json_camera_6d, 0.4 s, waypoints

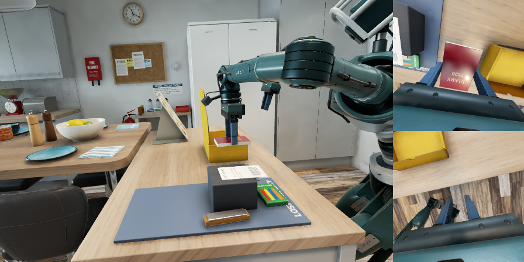R 338 -118 1097, -21 95 22, -7 -24 97, 30. L 119 23 756, 6 98 21, -7 -21 98, 74. Base. Camera 328, -6 -97 -23
{"right": {"position": [0.338, -0.118, 1.097], "rotation": [-0.975, -0.188, -0.115, -0.068, -0.236, 0.969], "gripper": 0.030}, "left": {"position": [0.119, 0.023, 0.756], "rotation": [-0.996, 0.071, -0.055, -0.068, -0.210, 0.975], "gripper": 0.074}, "base": [0.000, 0.000, 0.000]}

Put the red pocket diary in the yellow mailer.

{"right": {"position": [0.338, -0.117, 1.097], "rotation": [-0.975, -0.188, -0.114, -0.069, -0.235, 0.970], "gripper": 0.030}, "left": {"position": [0.112, -0.006, 0.916], "rotation": [-0.997, 0.067, -0.038, -0.051, -0.211, 0.976], "gripper": 0.062}, "base": [0.000, 0.000, 0.000]}
